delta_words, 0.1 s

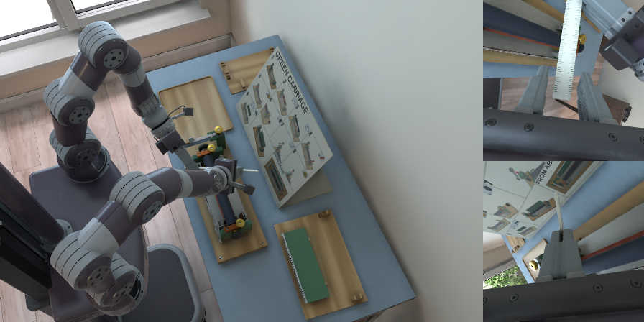R -43 1306 670, 33 77 55, -11 61 -78, 3. L -175 1275 672, 53 65 -55, 26 -74 -62, 40. Base. Camera 1474, -2 88 47, 100 2 0

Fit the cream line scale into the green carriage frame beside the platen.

R right 0 close 3 L left 9 up 13 away 10 B500500500
